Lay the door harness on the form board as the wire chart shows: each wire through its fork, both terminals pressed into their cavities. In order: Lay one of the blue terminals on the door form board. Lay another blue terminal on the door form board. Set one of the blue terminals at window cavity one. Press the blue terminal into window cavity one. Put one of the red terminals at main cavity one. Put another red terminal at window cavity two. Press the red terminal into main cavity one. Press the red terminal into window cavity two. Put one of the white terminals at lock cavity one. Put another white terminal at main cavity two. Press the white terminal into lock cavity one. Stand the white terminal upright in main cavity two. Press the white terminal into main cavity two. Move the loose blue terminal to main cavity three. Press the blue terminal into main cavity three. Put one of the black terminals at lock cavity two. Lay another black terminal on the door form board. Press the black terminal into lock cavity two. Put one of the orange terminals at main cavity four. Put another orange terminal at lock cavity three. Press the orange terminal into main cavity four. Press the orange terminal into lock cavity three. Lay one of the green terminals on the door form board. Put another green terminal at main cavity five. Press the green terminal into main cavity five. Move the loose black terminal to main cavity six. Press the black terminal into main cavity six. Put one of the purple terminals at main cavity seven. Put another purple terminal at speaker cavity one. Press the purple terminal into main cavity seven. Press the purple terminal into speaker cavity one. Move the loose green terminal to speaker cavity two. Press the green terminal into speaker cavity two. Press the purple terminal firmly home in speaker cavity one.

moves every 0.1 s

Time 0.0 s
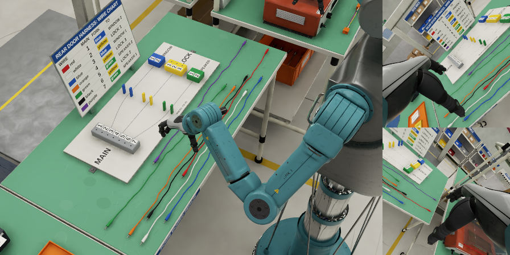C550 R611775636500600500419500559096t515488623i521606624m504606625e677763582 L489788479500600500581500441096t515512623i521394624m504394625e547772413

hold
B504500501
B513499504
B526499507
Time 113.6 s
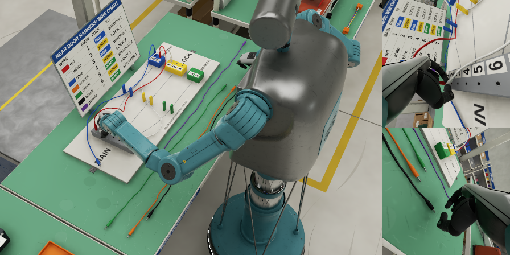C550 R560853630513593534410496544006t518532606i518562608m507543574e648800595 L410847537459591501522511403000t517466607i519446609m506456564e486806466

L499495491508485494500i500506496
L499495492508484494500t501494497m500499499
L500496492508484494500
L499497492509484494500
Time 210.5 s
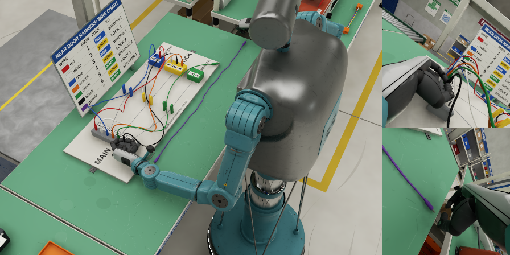C550 R562853689514593533412496548006t517532606i518562608m507544574e634795620 L433846527493521598600502506000t518464606i520445608m506455563e525824453

L500502500t501485491i502514491
L500505500t502481488i504518487
L500506500t502480488
L500507499t502480487i504519486
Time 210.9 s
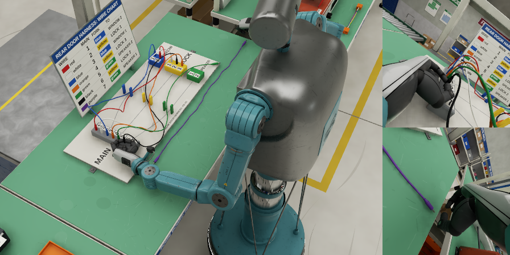C550 R562853689514593533412496548006t517532606i518562608m507544574e634795620 L433847528493520598600502506000t518464606i519445608m506455563e525824454

hold
hold
hold
L501502500t500490494i501510494
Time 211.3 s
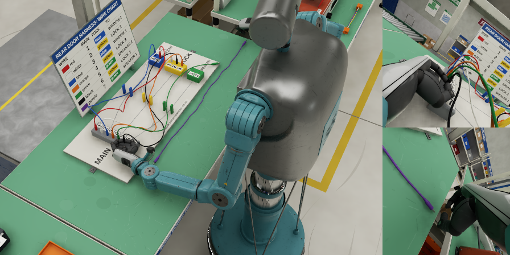C550 R562853689514593533412496548006t517532606i518562608m507544574e634795620 L433847528493520598600502506000t519464606i519445608m506455563e525824455

L501501500t499500500i500501500
L501500500t500501500i500499500
L500498500499500500500t500502500i500498500
L500494501495500499500t500502500i500498499
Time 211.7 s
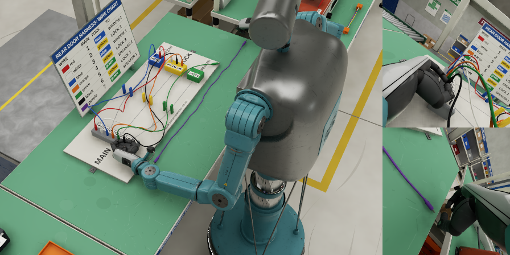C550 R562853689514593533412496548006t517532606i518562608m507544574e634795620 L434847527493521597600502506001t518465606i519443609m506455563e525824454

L500490502491500498500t500503500i500498499e486490471
L500488502490500499500t501504502i500497500e490493480
L499491501493500500500t500502500e498498494
L499496500t500499500i500497500m500501505
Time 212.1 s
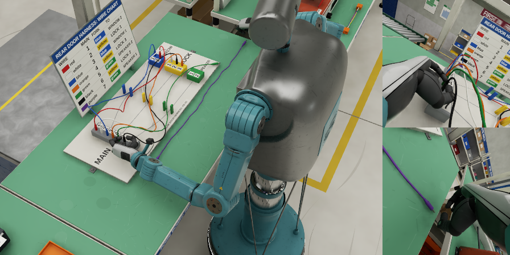C550 R562853689514593533412496548006t517532606i518562608m507544574e634795620 L433844528494533594600501506007t519469607i519440608m506455563e521821446

L500499500499500499500t499499499m500500506
Lm500500506
Lm500500505
Lm500501505
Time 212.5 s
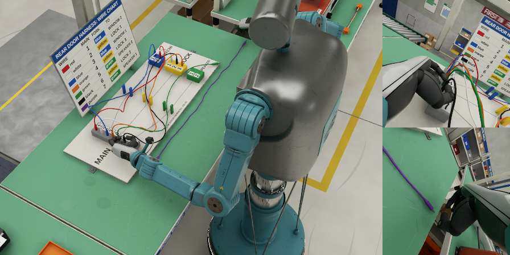C550 R562853689514593533412496548006t517532606i518562608m507544574e634795620 L433844528494534594600501506006t518468606i519438608m506455570e522821447

Lt500496500i500504500m500501504
Lt500495500i500505500
Li500505500
L499500499i501505500
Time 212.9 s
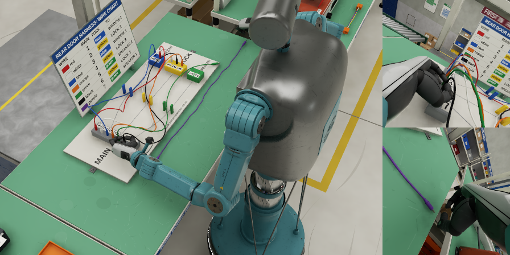C550 R562853689514593533412496548006t517532606i518562608m507544574e634795620 L434844528494534594600501506000t518464606i519443608m506456574e522821447

L499501499t500504500i500503500
L500502500t500498498i501505497e498498497
L501504501t501489494i502511493m500500497e498498497
L501507501t502482490i503515489
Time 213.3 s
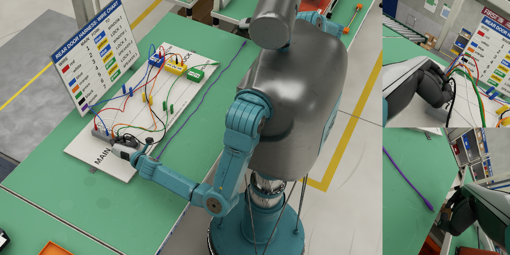C550 R562853689514593533412496548006t517532606i518562608m507544574e634795620 L433844528494534594600501506000t518464605i519446607m506456573e521821446

L501509500t502481489i504517488m500500497
L502511500499500500500m500500497
L502513500m500500497
Lm500500497
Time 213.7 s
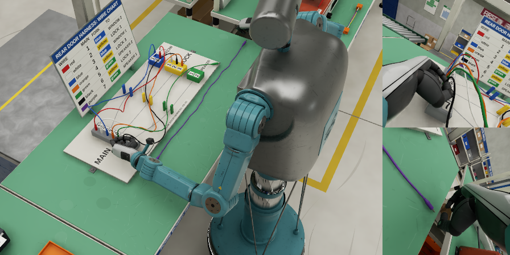C550 R563853689514593533412496548006t517532606i518562608m507544574e634795620 L433845528493534594600502507000t519462604i519446607m506456569e520820445

Lm500500497
hold
Lm500500497
Li504517488
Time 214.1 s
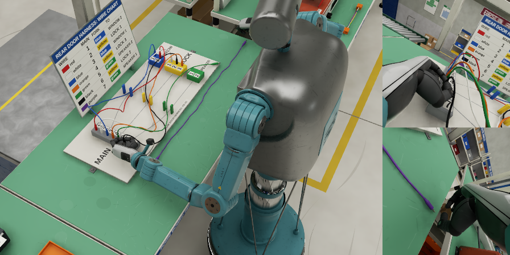C550 R563853689514593533412496548006t517532606i518562608m507544574e634795620 L433846528493534594600502507000t520462604i519446607m506456566e520820445

L502507500t500486493i503514491m500500499
L501505500t499495498i501504497m500499503
L501503500t498504502i499494500m500500505
L501501500t498506502i499492501m500501506
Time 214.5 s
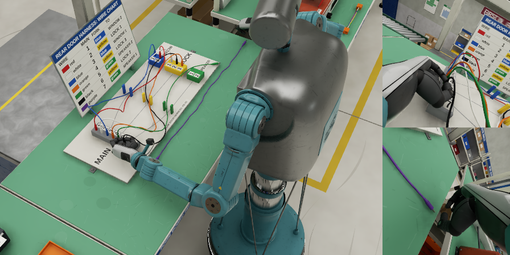C550 R563853689514593533412496548006t517532606i518562608m507544574e634795620 L433846528493534594600502507000t519463605i519444607m506456567e521821446

L501496495495501501500t498506502i499492501m500500504
L501489486489503504500t498505501i499495501m500500502
L503487480484503505500t500502500i500499500m500500504
L504489479482502506500t500499500i500501500
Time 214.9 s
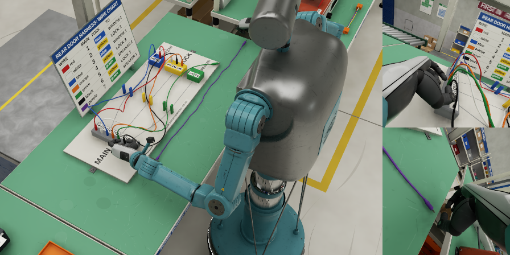C550 R562853689514593533412496548006t517532606i518562608m507544574e634795620 L434843523494547588600506503008t517469606i518437608m506456572e523821444

L505492482482502508500m500500502
L506493484483502509500t500499500
L506494485483501509500
L507495486483501508500
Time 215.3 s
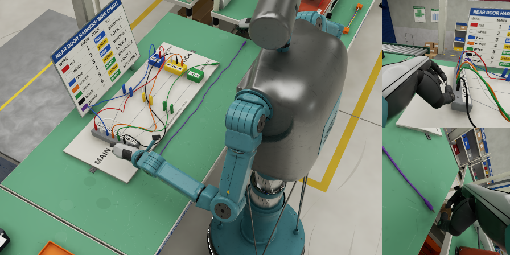C550 R562853689514593533412496548006t517532606i518562608m507544574e634795620 L436841515489567573598518498006t517468606i518438608m506457574e527820441

L507495486483501508500
L507496486482501509500
L507496487482502509500
L508498489483502508500
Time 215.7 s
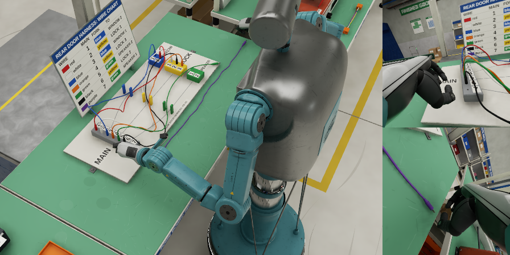C550 R562853689514593533412496548006t517532606i518562608m507544574e634795620 L439839509481582554595529490006t517468606i518438608m506457574e531820439

L510500492483502506500
L512503495482503504500
L513505498481503502500
L514508500481504501500
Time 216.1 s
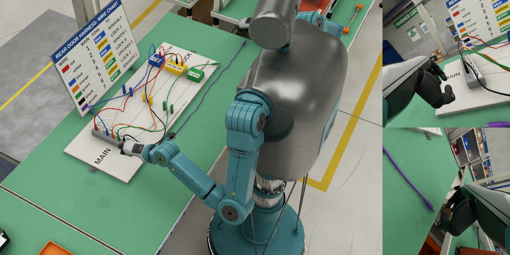C550 R562853689514593533412496548006t517532606i518562608m507544574e634795620 L444841505477592532593531478006t517468606i518438608m506457574e533820439

L516510502482504500500
L517511504481504500500
L517511505481504499500
L516511504481504499500
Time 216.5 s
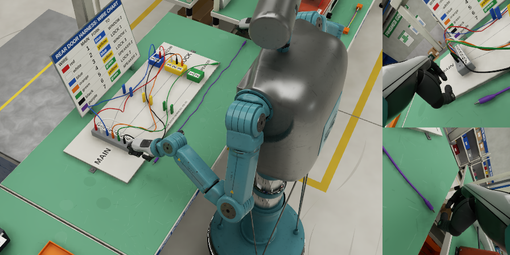C550 R562853689514593533412496548006t517532606i518562608m507544574e634795620 L451845505478597507591523466006t517468606i518438608m507457574e532821442

L516512504481504499500
L517513505481504499500
L517512505481504499500
L517512504481504499500
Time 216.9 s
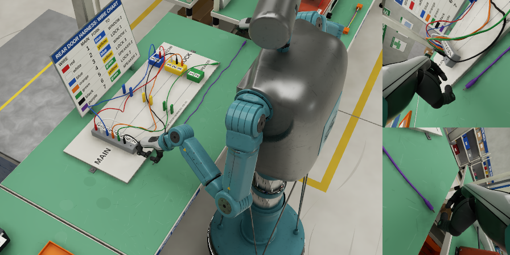C550 R562853689514593533412496548006t517532606i518562608m507544574e634795620 L458850506479596482589511456006t517468606i518438608m507457574e531823447

L512509503486503499500
L505504502
L501501500
hold
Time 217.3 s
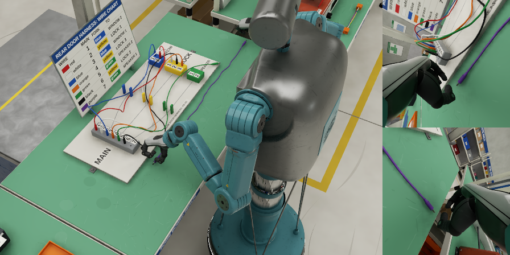C550 R562853689514593533412496548006t517532606i518562608m507544574e634795620 L461853507479593470588505452006t517468606i518438608m507457574e531823449

hold
R496509494 L503509505
R493517488 L506517509500501500500
R493519488 L506518509500502500500
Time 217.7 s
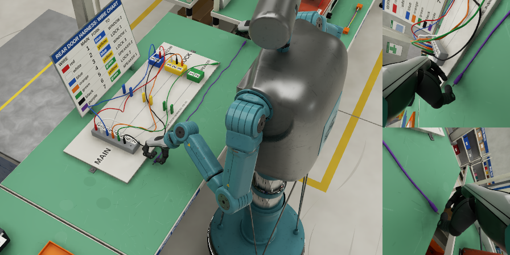C550 R561856687514593533412496547006t517532606i518562608m507544574e633798619 L462856508479593470588505452006t517468606i518438608m506457574e532824450

R495514491 L505514507
R497508495 L507508501
R499504498 L509503497
R500503500 L505503498
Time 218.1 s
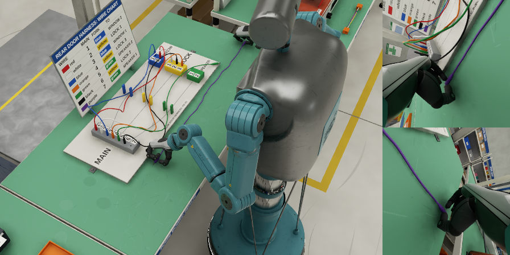C550 R560860684514593533412496548006t517532606i518562608m507544574e632801617 L465860509478593471587505451006t517468606i518438608m506457574e535824450

R500504500t500503500i500497500 L500505500t500498500i500503500
R500504500t500505500i500495500 L498505501t500496500i500505500
R500504500i501495500 L499503501
Ri500495500 L500503500i501505500
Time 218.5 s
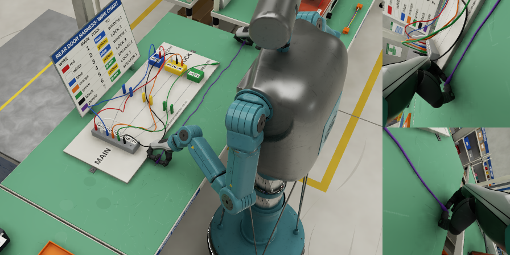C550 R560861684514593534412496547000t517536606i518558608m507544574e631801616 L465861510478593471587505451001t517465606i518441608m507457574e535824450

Rt500498500i500495500 Lt501498500i501505500
Rt501500499i501497499 Lt501500500i500500501
Rt501505496i501495496m500500497 Lt501499499i500502499m500500499
Rt502509495i502492495 Lt501495496i501506496m500500497
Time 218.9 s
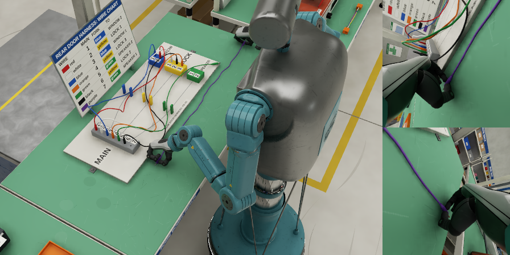C550 R559861684513593534412495547000t518535606i519556607m507544573e631801616 L465861510478593471587505451000t517465606i519443607m507457574e535824450

Rm500500497 Lt502492495i502509495
Rt501510496i501491496m500500497 Lm500500497
R499498498502500499500i501491496m500500497 L500498499498500501500t501490496i501509496m500500497
R497489497506500496500m500500497 L498489499494500503500i501509496m500500497e493501504
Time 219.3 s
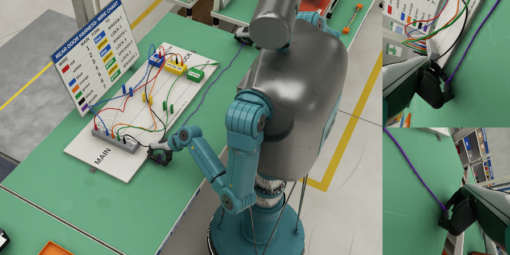C550 R559861684514593535412496547000t518536606i519556607m507544569e631801616 L465861509478593470587505451000t518465605i519444607m507456570e535824450

R493479495510500495500t501508496i502492496m500500497 L493479497491500505500t501491496i501508496m500500497
R488472491511500495500t501505497i501495497m500500497 L488472492490500506500t501495498i501505498m500500497
R484469487511500495500t500504498i500496498m500500497 L482469487490500506500t500497498i500504498m500500497
R479467483510500496500m500500497 L477467483492500506500m500500497
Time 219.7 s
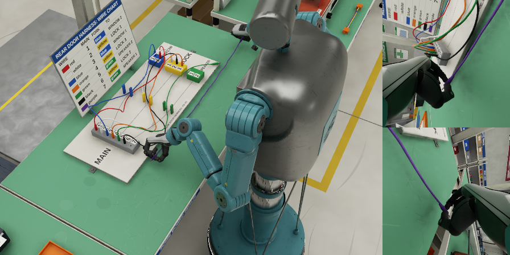C550 R555850681520585548412495547000t518536606i519556608m507544565e630805613 L460850506471586458586505450000t518464606i519444608m507456566e529824452

R475469479508500498500m500501498 L473469478494500505500m500500497
R472472475506500499500t500505497i501495497 L469472474497500505500m500499498
R469477472504500500500t500506497i501494497m500501499 L466476472499500504500
R467481470503500501500t500505497i501495497 L464480472500501503500t501495498i501505498m500499499
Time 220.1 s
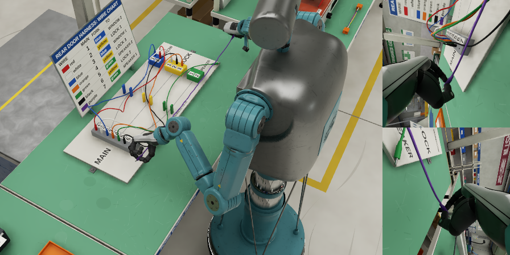C550 R544838671521580556412492546000t518536606i519556608m507545563e623810611 L447838495465581454586508449000t518465606i519444607m507456563e521821447

R466486472502500502500t500506497i501494497 L463486473500501502500i501504498e479487479
R465490476501500502500t501505497i501495497 L462491476501501502500t500496498
R464496484501499502500t501504498i501496498 L461495483501501503500
R463501494501499502500t500504498 L461500492t500495498i501505497
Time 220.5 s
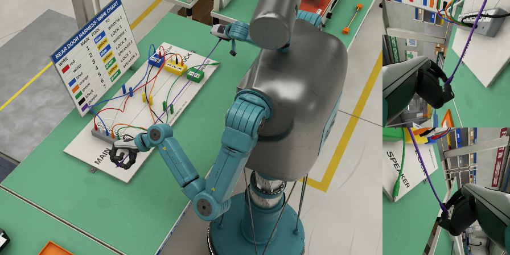C550 R529834661519579558412488545000t518536606i519556608m507545563e610815609 L431834486462581455585511448000t518465606i519444608m507455562e513816440

R471503500t500505498i501495497 L469502498501500502500t501494497i501506497
R485502501t500506497i501494496 L485502500t501493497i501507496
R497500500t500507497i501493496 L497500500t501492496
Rt500508496i501492496
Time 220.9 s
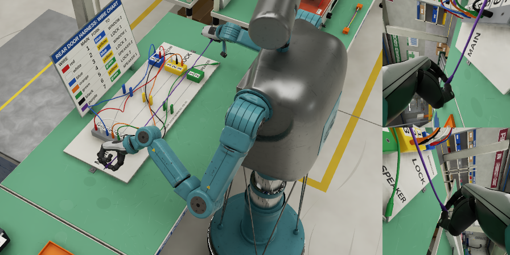C550 R521834660518579558412487545000t518536606i519556607m507545563e602817609 L423834485460580456585513448000t518465606i519445607m507455562e509815441

Rt500505498i501495498 Lt500496498i501503498
Rt500504498i501496498
hold
Li500504498
